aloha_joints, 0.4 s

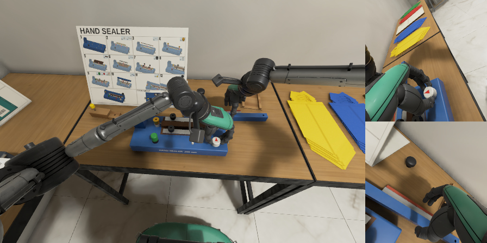R joints 106 40 -116 96 64 -52 66, 573 -142 50, -14 -1 -99, 99 5 -14, 55, tips 15 12 124, 24 82 125, 7 82 125, -10 40 66, -22 40 59. L joints 53 23 -58 108 60 -72 -12, 413 -75 72, -1 -2 -100, -21 98 -2, 20, tips 15 -28 124, 24 -64 125, 6 -64 125, -10 -43 56, -22 -42 51. Torso joints 213. Base. Head 4 43. Camera 151 6 494, 61 6 -79, 8 -100 -1
[0.924, 0.409, -1.017, 1.890, 1.042, -1.249, -0.202, 0.21, 0.015, -0.028, 0.124, 0.024, -0.064, 0.125, 0.006, -0.064, 0.125, -0.010, -0.043, 0.056, -0.022, -0.042, 0.051, 1.843, 0.707, -2.026, 1.684, 1.113, -0.910, 1.157, 0.58, 0.015, 0.012, 0.124, 0.024, 0.082, 0.125, 0.007, 0.082, 0.125, -0.010, 0.040, 0.066, -0.022, 0.040, 0.059, 0.213, 0.000, 0.000, 0.000, 0.077, 0.746]

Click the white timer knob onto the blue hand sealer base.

[0.918, 0.409, -1.021, 1.884, 1.038, -1.242, -0.207, 0.06, 0.017, -0.045, 0.119, 0.023, -0.054, 0.122, 0.006, -0.056, 0.122, -0.010, -0.043, 0.056, -0.021, -0.041, 0.051, 1.843, 0.706, -2.026, 1.683, 1.113, -0.910, 1.157, 0.58, 0.015, 0.012, 0.124, 0.024, 0.082, 0.125, 0.007, 0.083, 0.125, -0.010, 0.040, 0.066, -0.021, 0.040, 0.059, 0.213, 0.000, 0.000, 0.000, 0.077, 0.745]
